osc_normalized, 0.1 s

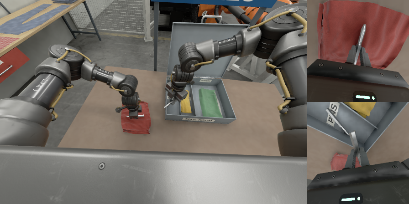R 452 -95 968, -7 8 -99, -75 -66 0, 15. L 409 129 842, 0 0 -100, 99 10 0, 15. Base. Head 2 58. Camera 120 2 1491, 53 2 -85, 4 -100 0

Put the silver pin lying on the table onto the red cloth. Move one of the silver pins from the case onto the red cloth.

[0.000, 0.000, 0.000, 0.000, 0.000, 0.000, 1.00, 0.001, 0.000, -0.009, 0.000, 0.000, 0.000, 1.00, 0.000, 0.000, 0.000, 0.000, 0.000]
